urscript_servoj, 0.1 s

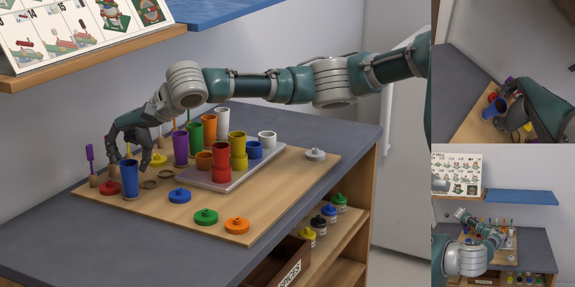R joints 64 13 -66 76 23 -70 55, 700 46 95, 17 1 -99, 98 6 17, 50, tips 15 14 125, 24 79 126, 6 79 125, -10 40 66, -21 39 59. Torso joints 691. Base. Camera -54 961 613, 47 -79 -38, -86 -50 -2
servoj([1.1131, 0.2309, -1.1547, 1.3262, 0.4007, -1.2255, 0.9649])
rq_move(123)
set_thumb([0.015, 0.014, 0.125])
set_index([0.024, 0.079, 0.126])
set_middle([0.006, 0.079, 0.125])
set_ring([-0.010, 0.040, 0.066])
set_little([-0.021, 0.039, 0.059])
set_torso([0.691])
set_base([0.000, 0.000, 0.0000])

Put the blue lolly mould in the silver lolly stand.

servoj([1.0984, 0.2294, -1.1585, 1.3161, 0.3865, -1.2062, 0.9703])
rq_move(156)
set_thumb([0.015, 0.023, 0.125])
set_index([0.024, 0.070, 0.126])
set_middle([0.007, 0.070, 0.125])
set_base([0.000, 0.000, 0.0001])
